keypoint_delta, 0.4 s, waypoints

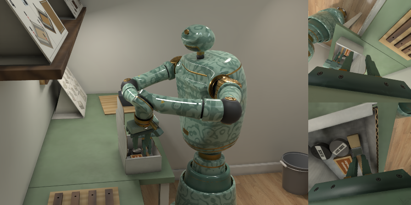R -19 736 1387, 6 97 -23, 97 -1 23, 13. L -40 575 1144, -8 94 34, -88 9 -46, 36. Base. Camera 766, 1 33 94, 100 -2 0

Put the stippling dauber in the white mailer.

R500507501488501496511501501 L500500500 B500500500
